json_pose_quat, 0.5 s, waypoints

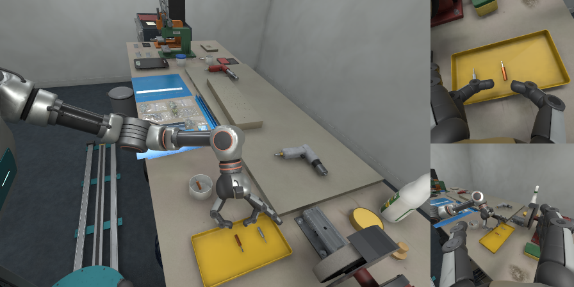R 403 -306 1191, 81 58 -7, 58 -80 12, 126, tips 0 -75 145, 23 74 147, 0 74 147, -23 74 147. L 604 -117 941, -4 -65 -76, -95 26 -17, 26, tips 0 23 129, 23 -102 129, 0 -21 131, -23 -102 129. Camera 417 -327 1459, 31 68 -66, 93 -35 8
{"right": {"position": [0.403, -0.306, 1.191], "rotation": [0.166, -0.682, -0.264, -0.661], "gripper": 0.126, "thumb": [0.000, -0.075, 0.145], "index": [0.023, 0.074, 0.147], "middle": [0.000, 0.074, 0.147], "ring": [-0.023, 0.074, 0.147]}, "left": {"position": [0.604, -0.117, 0.941], "rotation": [0.219, 0.546, -0.763, 0.270], "gripper": 0.026, "thumb": [0.000, 0.023, 0.129], "index": [0.023, -0.102, 0.129], "middle": [0.000, -0.021, 0.131], "ring": [-0.023, -0.102, 0.129]}}

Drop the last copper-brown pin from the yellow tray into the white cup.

{"right": {"position": [0.403, -0.305, 1.192]}, "left": {"position": [0.601, -0.134, 0.916], "rotation": [0.215, 0.557, -0.754, 0.275], "gripper": 0.015, "thumb": [0.000, 0.017, 0.129], "middle": [0.000, -0.014, 0.131]}}
